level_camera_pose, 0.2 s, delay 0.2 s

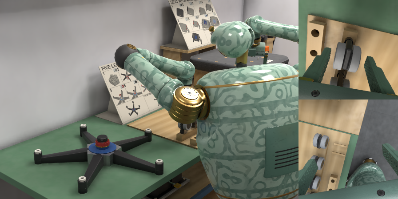R 474 484 1887, 5 97 22, 97 0 -22, 110. L 149 653 1667, 0 100 1, -77 0 64, 58. Base. Camera 758, 0 32 95, 100 0 0
R619621722505597522597500478110 L537663667500600501423500564058 B500500500

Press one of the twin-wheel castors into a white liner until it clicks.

R618621722 L537671667500600501423500564058
